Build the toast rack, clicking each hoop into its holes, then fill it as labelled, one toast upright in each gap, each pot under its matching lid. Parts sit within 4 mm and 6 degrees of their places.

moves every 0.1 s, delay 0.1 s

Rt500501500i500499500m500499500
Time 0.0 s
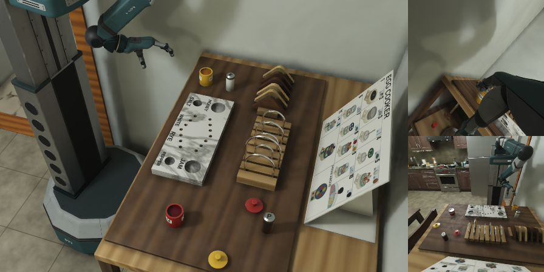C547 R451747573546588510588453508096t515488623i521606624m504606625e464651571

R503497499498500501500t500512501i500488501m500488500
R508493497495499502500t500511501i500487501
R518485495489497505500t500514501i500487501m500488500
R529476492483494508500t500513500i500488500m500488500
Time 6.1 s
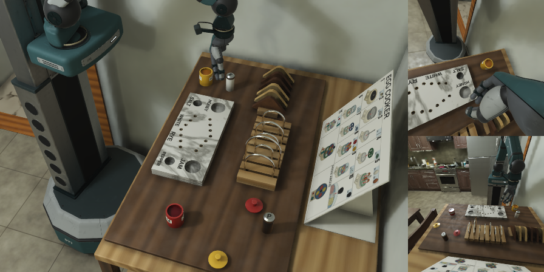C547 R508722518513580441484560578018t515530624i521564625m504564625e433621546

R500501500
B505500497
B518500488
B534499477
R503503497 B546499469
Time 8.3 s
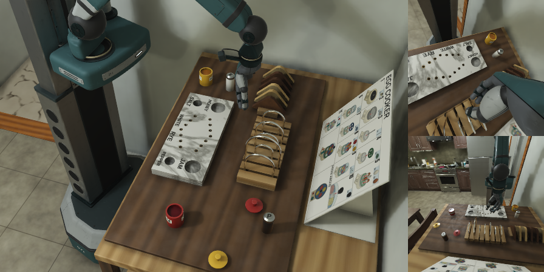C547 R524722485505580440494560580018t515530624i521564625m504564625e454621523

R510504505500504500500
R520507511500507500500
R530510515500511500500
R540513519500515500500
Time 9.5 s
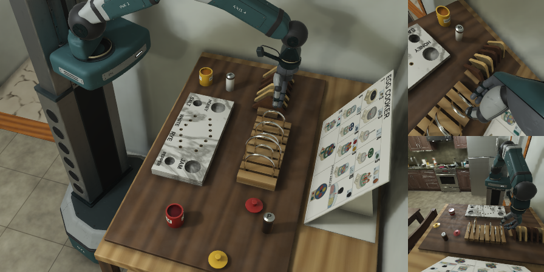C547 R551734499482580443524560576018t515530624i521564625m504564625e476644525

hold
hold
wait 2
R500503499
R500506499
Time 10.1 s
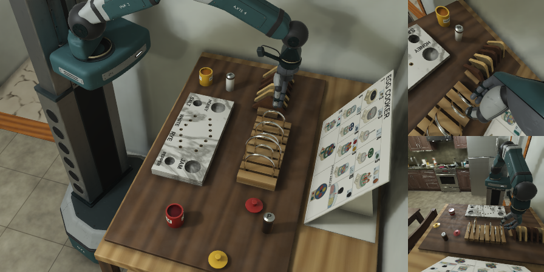C547 R551734499481580443524560576018t515530624i521564625m504564625e477645525

R499510498500500499500
R499512497
R499511497
R499509497t500505500i500495500m500495500
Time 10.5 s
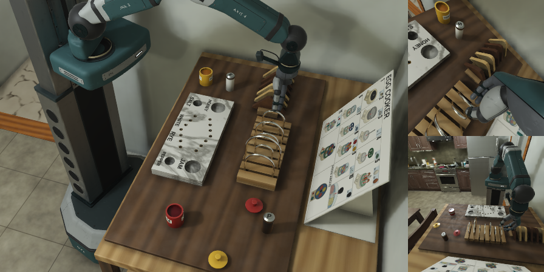C547 R551738498482580443525560576018t515530624i521564625m504564625e477646524

R499507497
R499504498t500505500i500495500m500495500
R500502499t500505500i500495500m500495500
Rt500504500i500495500m500495500
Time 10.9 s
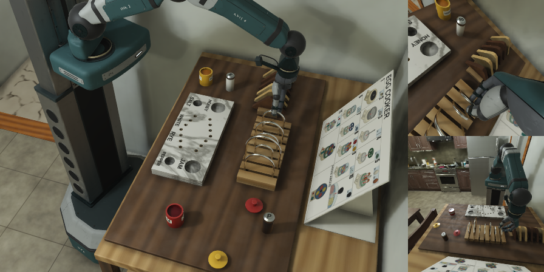C547 R551741497482580443525560576008t515535624i521559625m504558625e478647524

Rt500504500i500495500m500495500
Rt500505500i500494500m500495500
R500499500t500501499i500499499m500499499
R500497500t500501499m500500499
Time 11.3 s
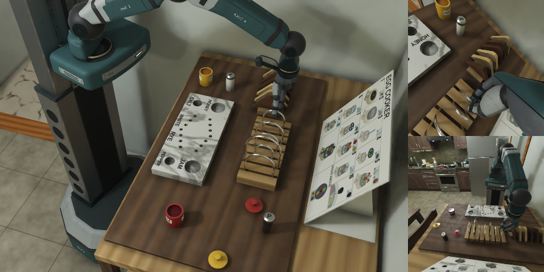C547 R551741497482580443524560576000t515539625i521553626m504554626e478647524

R500493500
R500487500t500502500i500499500m500499500
R499481500
R499473500
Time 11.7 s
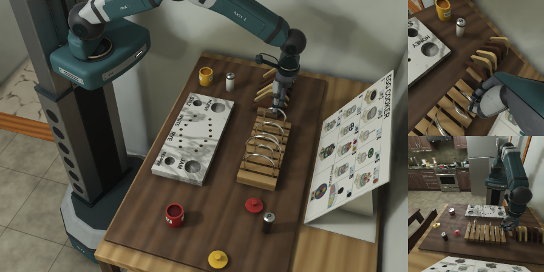C547 R551737497482580443524560576000t515539624i521554625m504554625e476645524

R499465500
R498459500
R494457499
R484463496
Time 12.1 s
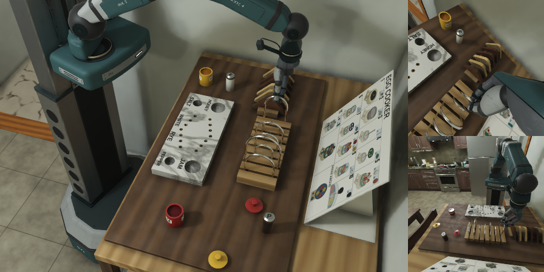C547 R550722497482580443525560576000t515539625i521553625m504554625e472638525

R473472493500501500500
R462484489t500502499i500498499
R452493487500501501500
R447498486500501501500m500499500
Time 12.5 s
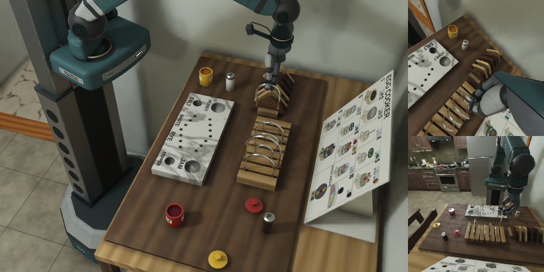C547 R540712494482580443525560576000t515540624i521553625m504554625e464628525

R446500486i500499500
R447501487
R448504487500501501500
R450511487
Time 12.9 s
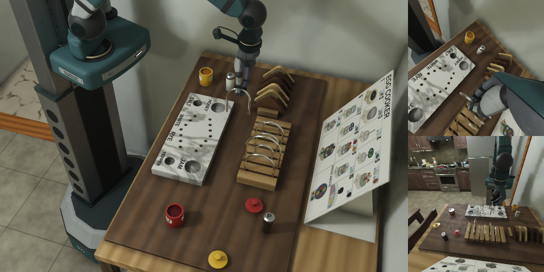C547 R515712488482580443526560576000t515540624i521553625m504553626e444614525

R453519488
R457527489500501500500
R461532490
R468531492500501501500
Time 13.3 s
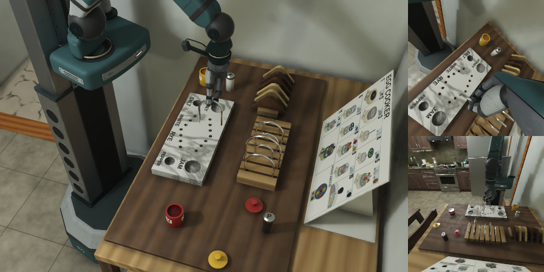C547 R497720483481580443527560575000t515540624i521553625m504553626e438611525

R475528494
R485522496
R492516498500500500500
R497510500i500498499
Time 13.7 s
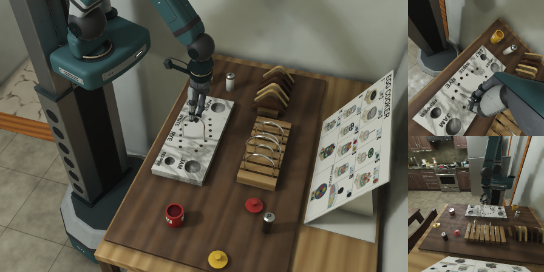C547 R486732480480580443527560575000t515540624i521553625m504553626e438612522

R499506500
hold
hold
hold
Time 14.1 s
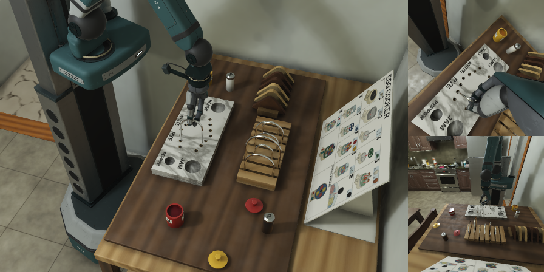C547 R485735480480580443527560575000t515540624i522553625m504553626e439613520

hold
hold
hold
hold
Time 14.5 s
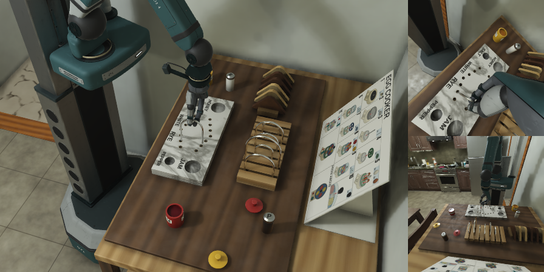C547 R485735480480580443527560575000t515540624i522552625m504553626e439613520

R500500500500501500500
hold
R499501500500502500500
R499501500500504500500
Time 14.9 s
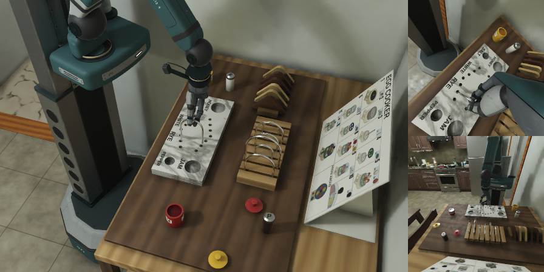C547 R485735480479580443528560575000t515540624i522552625m504553626e439613520

R499501500500505500500
R499501500500504500500
R499501500500503500500
hold
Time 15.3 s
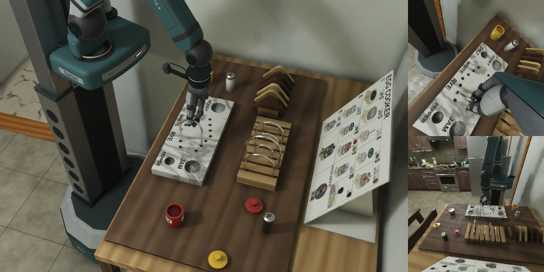C547 R485735480476580445532560573000t515540624i522552625m504553626e439613520

hold
hold
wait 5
R500501500
R499501500500501500500
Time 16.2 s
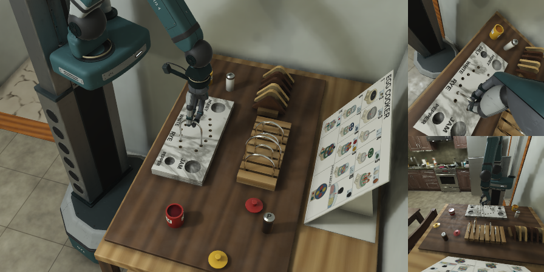C547 R485735480475580445533560573000t515540624i522552625m504553626e439613520

R499502500
R500503500
R500504500
R500504500
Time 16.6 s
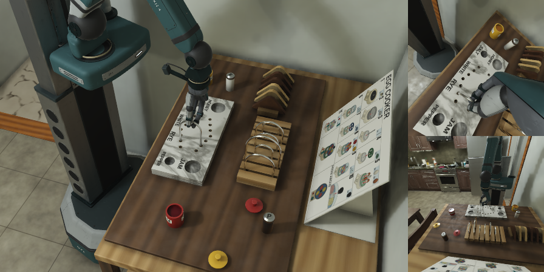C547 R484737480475580445534560572000t515540624i522552625m504553626e440613519

R500503500
Rt501501500
R500501499
hold
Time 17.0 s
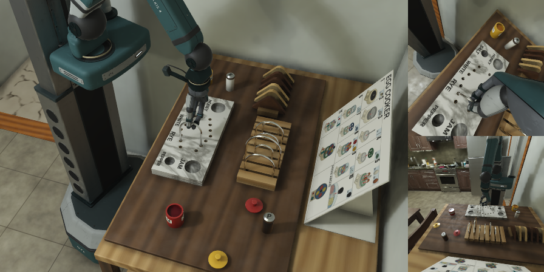C547 R484738480475580445534560572000t515540624i522552625m504553626e441614519

R500500500t501502500
hold
hold
hold
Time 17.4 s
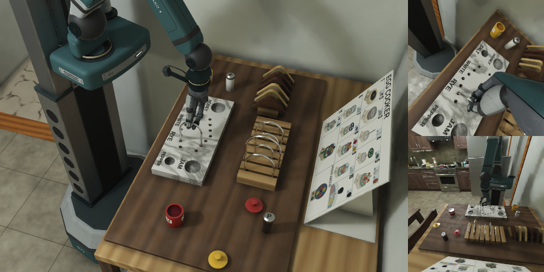C547 R484738480475580445534560572000t516540624i522553625m504553626e441614519

R500501499
R500502498
R500503496
R499504494
R499504495
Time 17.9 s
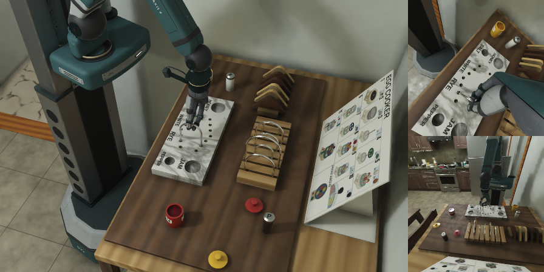C547 R485739479475580445534560572000t516540624i522553625m504553626e441615518

R499503497
R500501499
hold
hold
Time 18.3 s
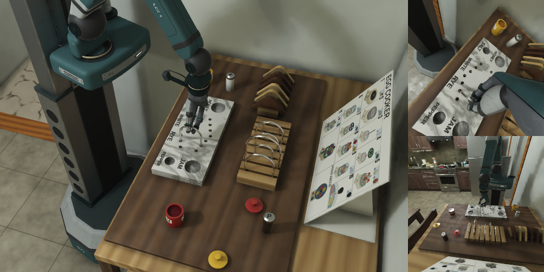C547 R484740478475580445534560572000t516540624i522553625m504553626e442615517

hold
R500500501t500501500i500499500
Rt500499500i500501500m500501500
Rt500497500i500503500m500504500
R501499501t500494500i500506500m500506500
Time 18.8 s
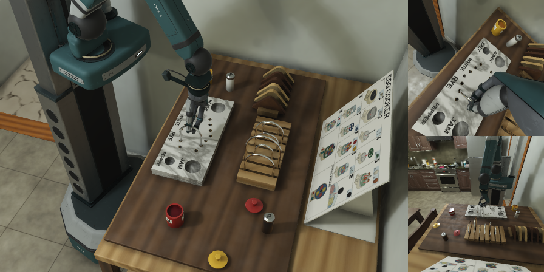C547 R484740478475580445534560572000t516539625i522554625m504554626e442615517

R501498503t500490500i500510500m500510500
R501495506t500492500m500507500
R501492507t500506500i499496500m500495500
R502491507500499500500t500507500i499496501m500495500
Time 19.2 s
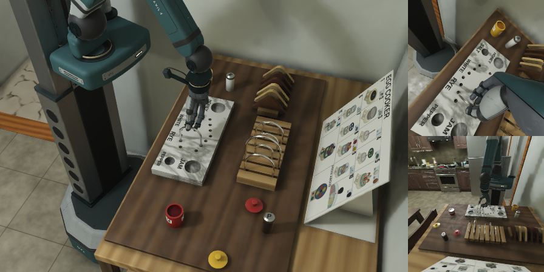C547 R485738480475580445534560572015t515532625i521562625m504562626e441614519

R501492505500497500500i500495500m500494500
R499492500500495500500t500506500i500494500m500494500
R497493495500493500500t500505500i500494500
R497495494500493500500i500494500m500495500
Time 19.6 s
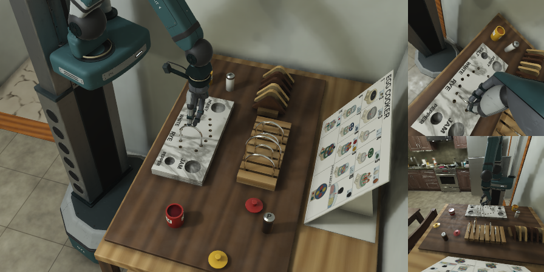C547 R485735481478580444530560574000t516540625i521555626m504554626e439613521

R498497495500495500500t500506498i500496498m500498498
Rt500509497i500494497m500497498
R499499499500499500500t500508498i499495498m500498499
Rt500505499i499496499m500499500
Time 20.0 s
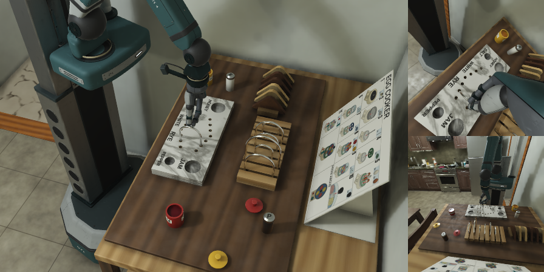C547 R484734479482580443525560576000t515543624i522553626m504551625e438612521

R500500500i499496499
Rt501503499i500497499
hold
hold
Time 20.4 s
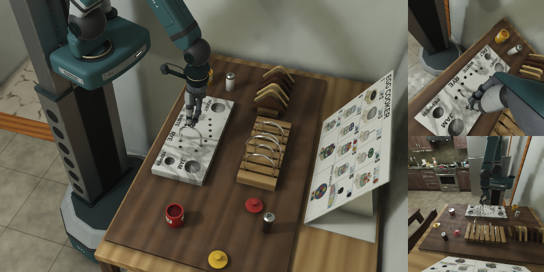C547 R484734479482580443525560576000t515543625i521553626m504551625e438612521

hold
hold
hold
hold
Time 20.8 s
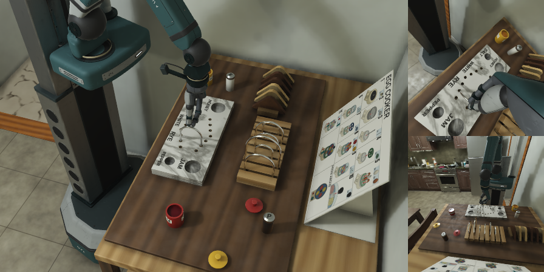C547 R484734479482580443525560576000t515543625i521553626m504551625e438612521

hold
hold
hold
hold
